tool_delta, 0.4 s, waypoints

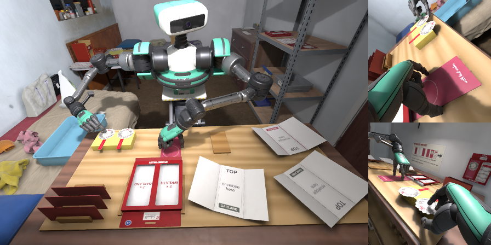R -410 495 620, 63 76 -17, 41 -50 -76, 19, tips 15 23 124, 15 71 126, 6 43 74, -10 41 66, -21 39 60. L -82 519 518, -1 100 0, 100 1 1, 55, tips 15 1 124, 15 -95 125, 6 -44 75, -10 -40 66, -21 -39 60. Base. Camera 542, -3 60 80, 100 5 0

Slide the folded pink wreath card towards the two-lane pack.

R500500500500500500501t500500500i500501500m500500500l500500500 L520500502501500500483t501493501i500501500m500500499r500500500l500500499 B500500500
